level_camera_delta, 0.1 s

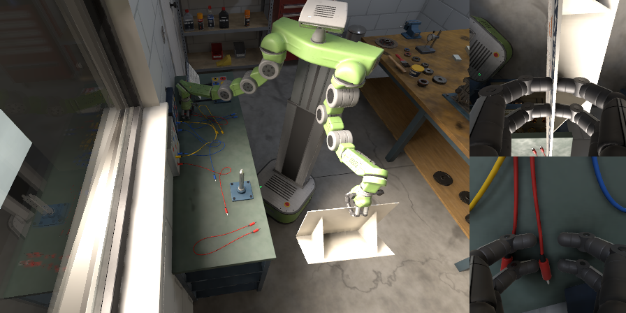R -341 1253 1389, 0 100 0, -23 0 -97, 23, tips 18 -20 130, 18 19 130, -18 19 130, -18 -19 130. L 531 1060 547, 0 100 -1, 10 -1 -100, 0, tips 18 13 129, 18 -2 128, -18 -2 129, -18 13 129. Base. Camera 1250, -1 78 63, 100 1 0

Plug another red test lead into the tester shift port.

R501502500500500500499t500501501i500501500m500500500r500500500 L500499500500500500500t500489493i500517485m500517485r500482488 B500500500
